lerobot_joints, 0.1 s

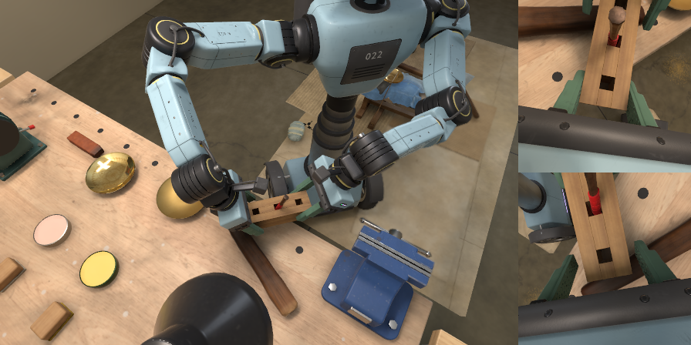R joints -38 121 25 86 -39 73 -88, 441 -399 83, 0 42 -91, 100 1 0, 76. L joints 77 -20 -62 56 -105 70 -21, 442 -293 81, 1 -66 -75, -100 -2 0, 50. Torso joints 190. Camera 731 -418 714, -53 7 -84, 20 98 -4
{"right_j1.pos": -37.7, "right_j2.pos": 121.1, "right_j3.pos": 24.9, "right_j4.pos": 86.4, "right_j5.pos": -38.7, "right_j6.pos": 73.4, "right_j7.pos": -88.0, "right_grip.pos": 69, "left_j1.pos": 77.0, "left_j2.pos": -20.5, "left_j3.pos": -61.8, "left_j4.pos": 55.8, "left_j5.pos": -105.3, "left_j6.pos": 69.8, "left_j7.pos": -21.0, "left_grip.pos": 45, "t1.pos": 189.9}

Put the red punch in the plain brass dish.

{"right_j1.pos": -37.6, "right_j2.pos": 121.1, "right_j3.pos": 25.0, "right_j4.pos": 86.3, "right_j5.pos": -38.7, "right_j6.pos": 73.5, "right_j7.pos": -88.0, "right_grip.pos": 69, "left_j1.pos": 76.9, "left_j2.pos": -20.3, "left_j3.pos": -61.7, "left_j4.pos": 56.2, "left_j5.pos": -105.2, "left_j6.pos": 69.6, "left_j7.pos": -21.0, "left_grip.pos": 36, "t1.pos": 189.9}
